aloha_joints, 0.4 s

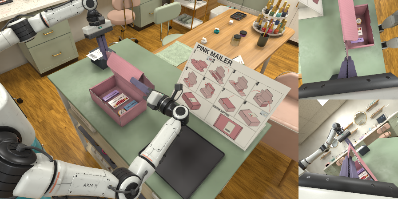R joints 37 29 -16 70 121 -81 -31, 551 -118 190, 9 100 0, 67 -6 -74, 2. L joints 88 18 -69 49 87 -99 -64, 609 136 162, -3 -22 -97, -100 9 1, 2. Torso joints 389. Base. Camera 107 -594 776, 51 45 -74, 66 -75 0
[1.532, 0.308, -1.206, 0.850, 1.518, -1.721, -1.111, 0.02, 0.646, 0.499, -0.284, 1.224, 2.120, -1.413, -0.536, 0.02, 0.389, 0.000, 0.000, 0.000]

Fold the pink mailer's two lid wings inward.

[1.534, 0.304, -1.206, 0.842, 1.519, -1.725, -1.115, 0.00, 0.660, 0.600, -0.356, 1.356, 2.216, -1.321, 0.314, 0.00, 0.389, 0.000, 0.000, 0.000]
